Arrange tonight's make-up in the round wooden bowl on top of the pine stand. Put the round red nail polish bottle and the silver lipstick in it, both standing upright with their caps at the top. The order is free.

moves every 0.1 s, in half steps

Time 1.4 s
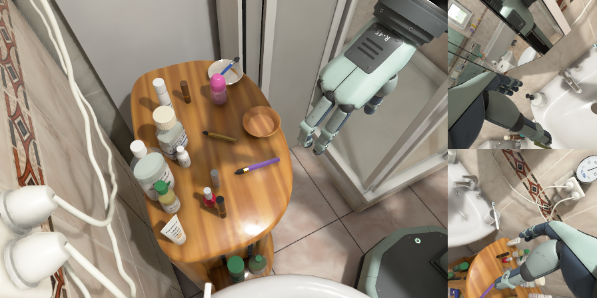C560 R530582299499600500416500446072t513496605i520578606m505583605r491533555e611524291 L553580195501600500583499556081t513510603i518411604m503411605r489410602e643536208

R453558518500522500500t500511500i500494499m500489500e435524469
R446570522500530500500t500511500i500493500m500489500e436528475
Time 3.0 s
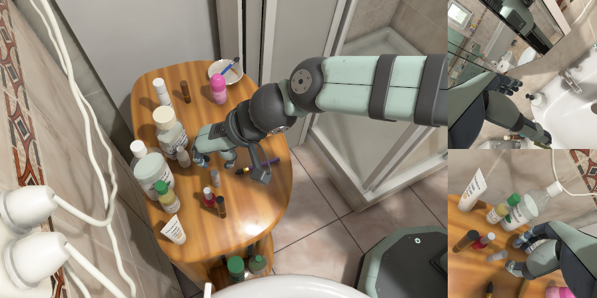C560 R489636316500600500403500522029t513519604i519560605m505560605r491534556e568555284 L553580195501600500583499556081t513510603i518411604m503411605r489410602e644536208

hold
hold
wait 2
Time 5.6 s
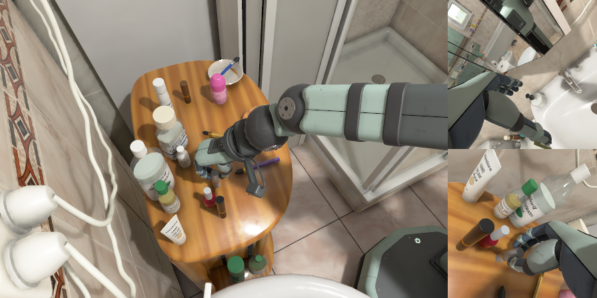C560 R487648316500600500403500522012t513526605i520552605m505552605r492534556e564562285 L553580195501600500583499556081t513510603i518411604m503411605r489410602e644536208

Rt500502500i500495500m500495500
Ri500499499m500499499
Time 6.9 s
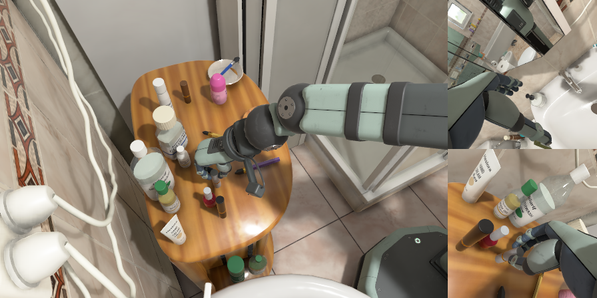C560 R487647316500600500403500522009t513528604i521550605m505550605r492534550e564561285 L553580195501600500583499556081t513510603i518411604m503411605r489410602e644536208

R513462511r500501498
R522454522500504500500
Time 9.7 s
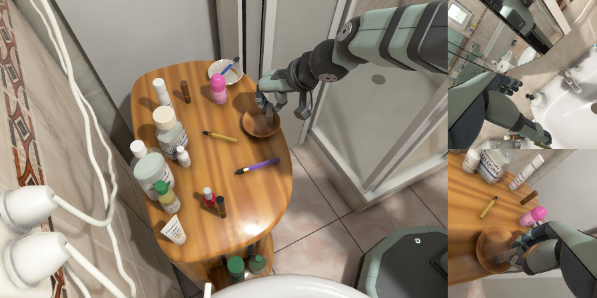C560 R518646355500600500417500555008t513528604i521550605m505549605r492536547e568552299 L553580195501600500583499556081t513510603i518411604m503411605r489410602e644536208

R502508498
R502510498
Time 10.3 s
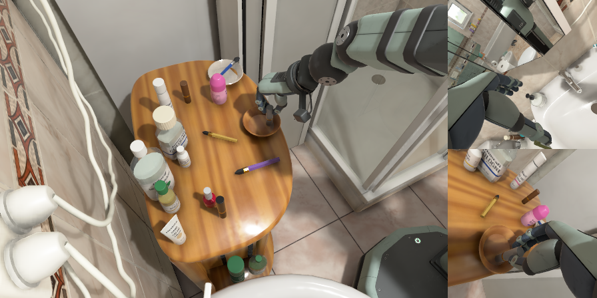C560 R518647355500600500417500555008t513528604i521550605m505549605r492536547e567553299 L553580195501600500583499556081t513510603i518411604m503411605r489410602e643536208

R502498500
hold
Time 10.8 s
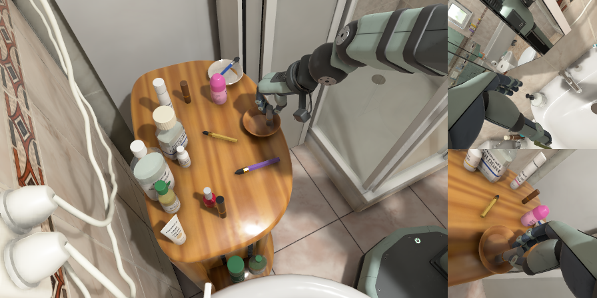C560 R518647355500600500417500555008t513528604i520550605m505549605r492536547e567553299 L553580195501600500583499556081t513510603i518411604m503411605r489410602e643536208

Rt499500500i500499500m500499500
Rt500499500i500501500m500501500
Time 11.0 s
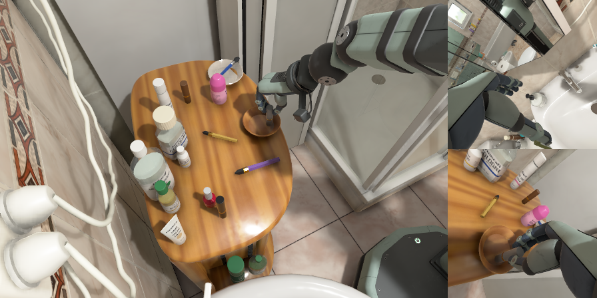C560 R518647355500600500417500555009t513527604i520550605m505549605r492536547e567553299 L553580195501600500583499556081t513510603i518411604m503411605r489410602e644536208

hold
Rt500500499i500502500m500502500
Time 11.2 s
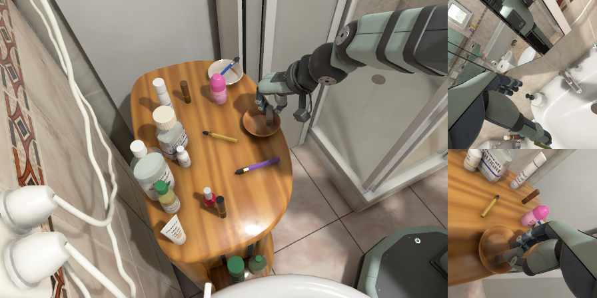C560 R518647355500600500417500555011t513526604i521551605m505550605r492536547e567553299 L553580195501600500583499556081t513510603i518411604m503411605r489410602e644536208

Rt500499500m500502500
Rt500495500i500506500m500506500
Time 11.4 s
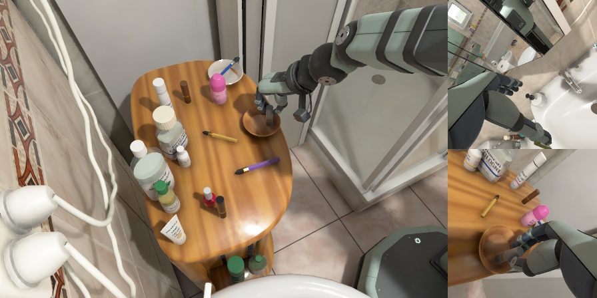C560 R518648355500600500417500555012t513526604i521552605m505551605r492536547e567553299 L553580195501600500583499556081t513510603i518411604m503411605r489410602e644536208

Rt500494501i500507500m500508500r500499504
Rt500495500i500505500m500506500
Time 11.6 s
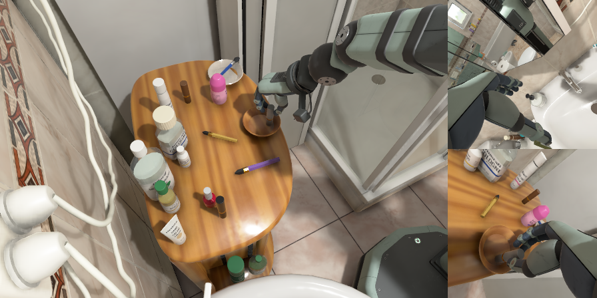C560 R518648355500600500417500555020t513523604i521556605m505555605r492536547e567553299 L553580195501600500583499556081t513510603i518411604m503411605r489410602e644536208

Rr500500505
Rt500499500i499500500r500499505
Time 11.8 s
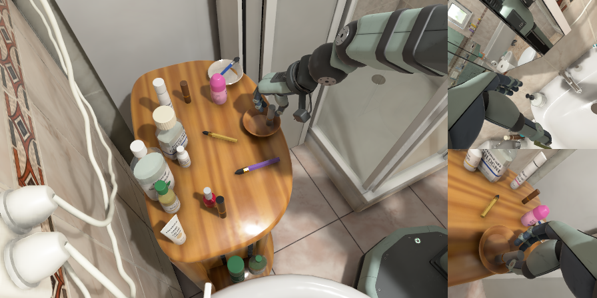C560 R518648355500600500417500555024t513521604i521558605m505558605r492535551e567553299 L553580195501600500583499556081t513510603i518411604m503411605r489410602e644536208

hold
R502492500t500498500i499502500m500502500r500499503
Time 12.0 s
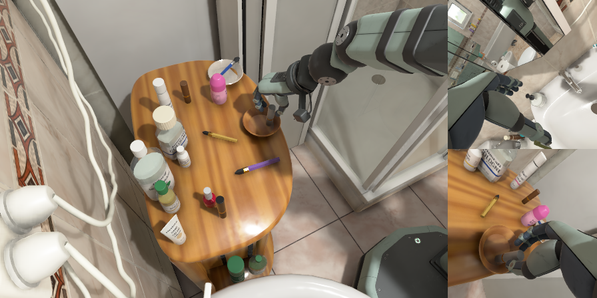C560 R518648355500600500417500555025t513520604i520558605m505558605r492534554e567553299 L553580195501600500583499556081t513510603i518411604m503411605r489410602e644536208

R502482500i500502500
R500466494
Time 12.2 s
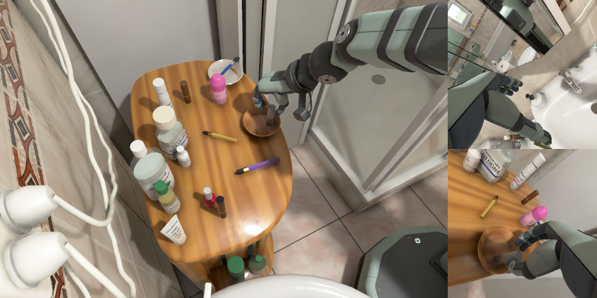C560 R518646355500600500417500555027t512519604i520559605m505560605r492534555e567552299 L553580195501600500583499556081t513510603i518411604m503411605r489410602e644536208

R497450486500498500500
R484450469500490500500
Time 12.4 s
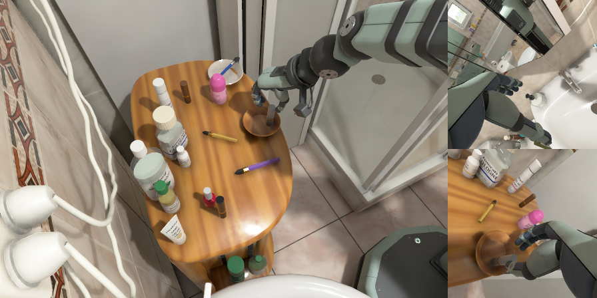C560 R517641354500600500416500555028t512519604i520560605m505560605r492534555e570549297 L553580195501600500583499556081t513510603i518411604m503411605r489410602e644536208

R464464445500480500500
R450480428500472500500
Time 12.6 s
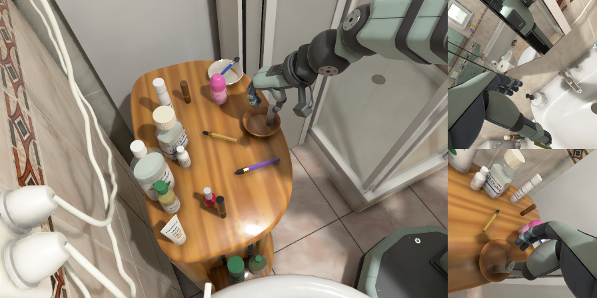C560 R513637348500600500413500549028t512519604i520560605m505560605r492534555e571548295 L553580195501600500583499556081t513510603i518411604m503411605r489410602e644536208

R448492420500466500500
R448498422500464500500
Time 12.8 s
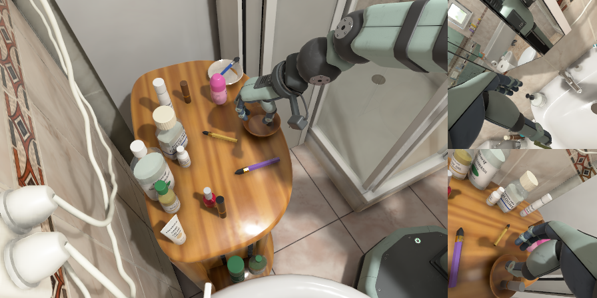C560 R507636340500600500407500537029t512519604i520560605m505560605r492534555e572548292 L553580195501600500583499556081t513510603i518411604m503411605r489410602e643536208

R452500425500464500500
R452498427500462502500
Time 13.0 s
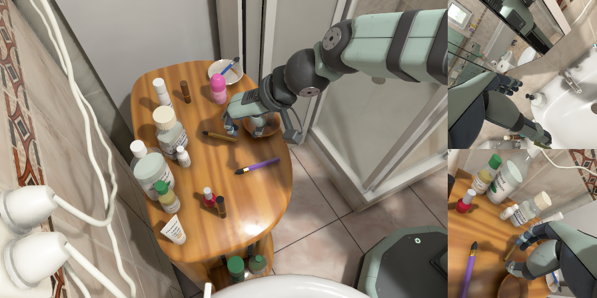C560 R502636331501600501403500524029t512519604i520560605m505560605r492534555e571549291 L553580195501600500583499556081t513510603i518411604m503411605r489410602e643536208

R452498425500462502500
R452500425498466500500e481526493
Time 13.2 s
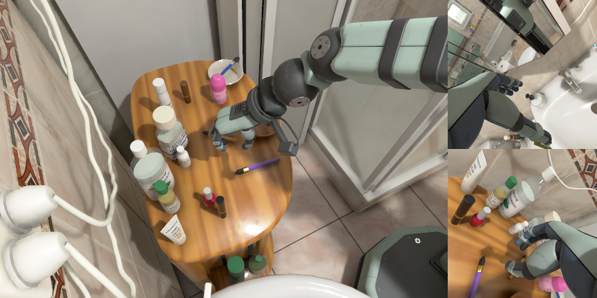C560 R496636323500600501400500510029t512519604i520560605m505560605r492534555e570551291 L553580195501600500583499556081t513510603i518411604m503411605r489410602e644536208

R450502426498470500500
R455504431500474500500
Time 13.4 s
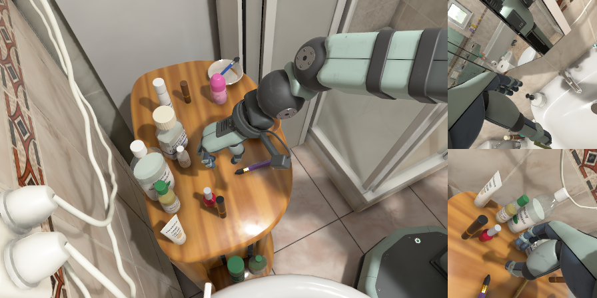C560 R492636317500600500400500501029t512519604i520560605m505560605r492534555e568554290 L553580195501600500583499556081t513510603i518411604m503411605r489410602e644536208

R466504444500482500500
R477504462500490502500
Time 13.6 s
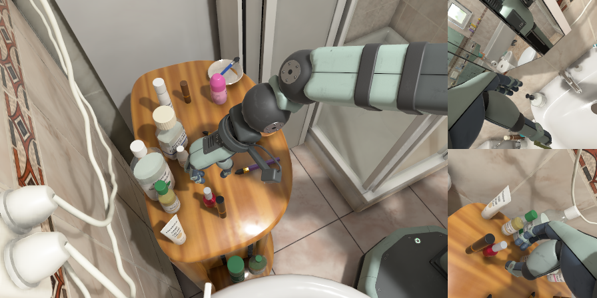C560 R486637309500600501400500491029t512519604i520560605m505560605r492534555e566556289 L553580195501600500583499556081t513510603i518411604m503411605r489410602e644536208

R488508477
R495506486
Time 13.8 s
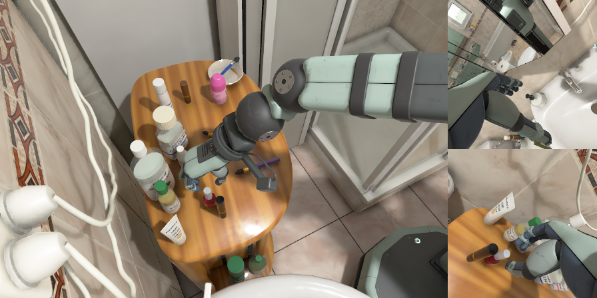C560 R484638306500600501401500489029t512519604i520560605m505560605r492534555e566557288 L553580195501600500583499556081t513510603i518411604m503411605r489410602e644536208

hold
R502498500
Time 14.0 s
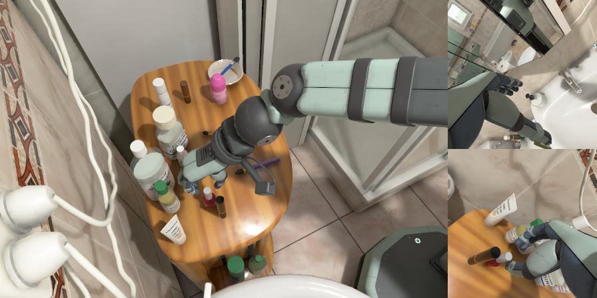C560 R484639305500600501401500489029t512519604i520560605m505560605r492534555e565558288 L553580195501600500583499556081t513510603i518411604m503411605r489410602e644536208

hold
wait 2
R502504500
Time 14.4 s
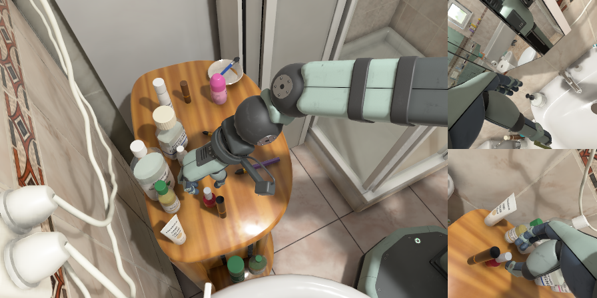C560 R484639305499600501401500489029t512519604i520560605m505560605r492534555e565558288 L553580195501600500583499556081t513510603i518411604m503411605r489410602e644536208

R502512502498500498500
R504520502
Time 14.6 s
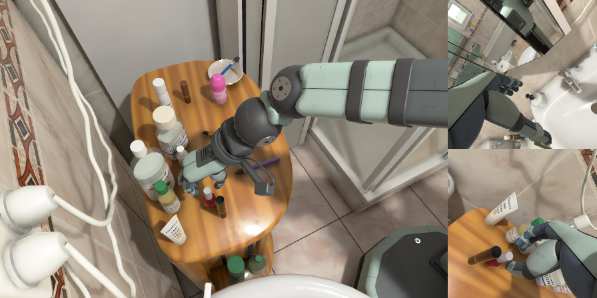C560 R484640305500600500401500489029t512519604i520560605m505560605r492534555e565559289 L553580195501600500583499556081t513510603i518411604m503411605r489410602e644536208

R504524500
R504522500
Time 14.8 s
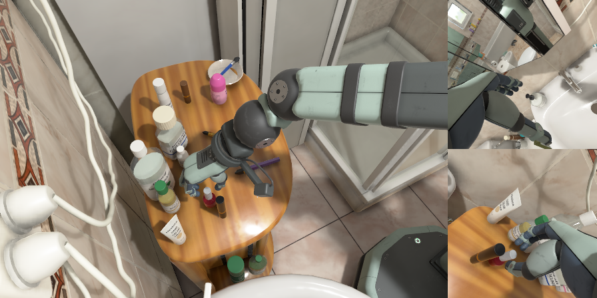C560 R484643306500600500401500489029t512519604i520560605m505560605r492534555e564560289 L553580195501600500583499556081t513510603i518411604m503411605r489410602e644536208

R504518500t500502500i500498500m500498500
R504512500t500504500
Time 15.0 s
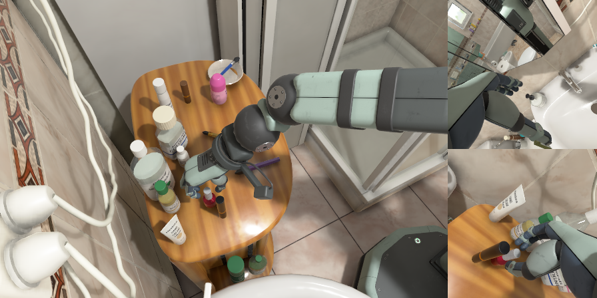C560 R484645306500600500401500489028t512519604i520560605m505560605r492534555e563561289 L553580195501600500583499556081t513510603i518411604m503411605r489410602e644536208

R504506500t501508499i500496499m500497499r500500498
R502502500t500501500i500499500m500499500r500500501
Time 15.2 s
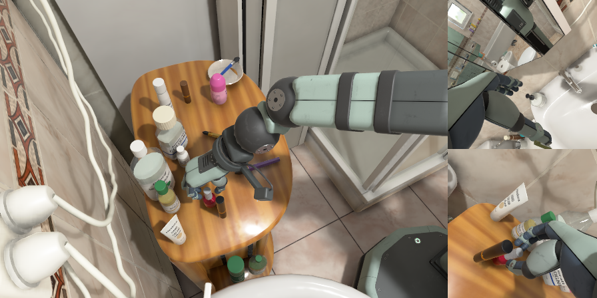C560 R484646306500600500401500489023t513522604i520558605m505558605r492534555e563562289 L553580195501600500583499556081t513510603i518411604m503411605r489410602e644536208

Rt500498500r500500501
hold
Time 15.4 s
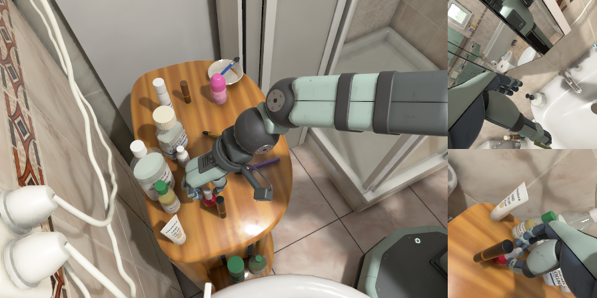C560 R484647306500600500401500489022t513523604i520558605m505558605r492534555e563562289 L553580195501600500583499556081t513510603i518411604m503411605r489410602e644536208

Rt500500501i500498500m500499500
Rt500504500i500495500m500495500
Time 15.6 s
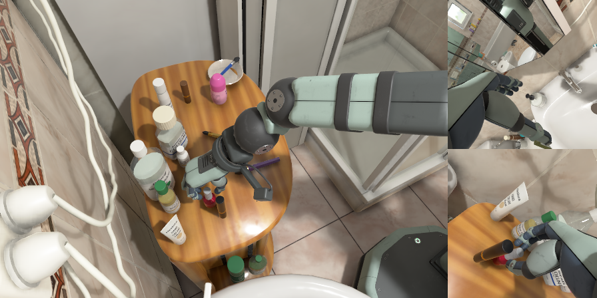C560 R484647306500600500401500489024t513521604i520557605m505558605r492534556e563562289 L553580195501600500583499556081t513510603i518411604m503411605r489410602e644536208

Ri500495500
Rt500505500i500495500m500495500
